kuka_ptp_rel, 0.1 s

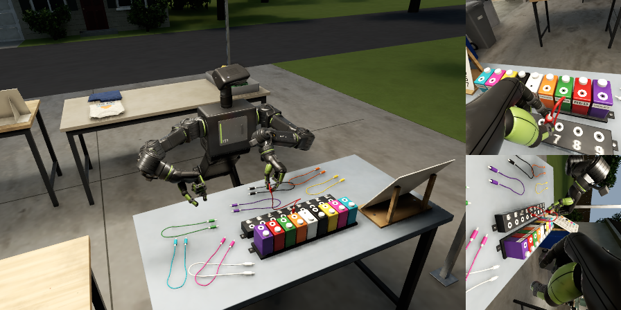R joints 95 48 -67 45 124 -91 -121, 614 -349 255, 64 25 -72, -37 93 0, 12, tips 15 28 124, 15 66 125, 7 43 74, -10 40 66, -22 39 59. L joints 82 12 -67 95 39 -101 110, 564 -28 179, 25 -37 -89, -83 -55 0, 2, tips 15 -34 124, 16 -57 125, 6 -44 64, -10 -42 57, -22 -42 52. Torso joints 358. Base. Camera 1495 -566 935, -81 32 -49, 39 92 -4

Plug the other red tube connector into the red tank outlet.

R: PTP_REL {A1 0.06, A2 -0.05, A3 -0.01, A4 -0.05, A5 -0.02, A6 -0.03, A7 0.03}
R: GRIP(11.5)
L: PTP_REL {A1 -0.02, A2 -2.08, A3 -0.13, A4 -1.29, A5 -2.03, A6 0.78, A7 3.00}
L: GRIP(0.0)
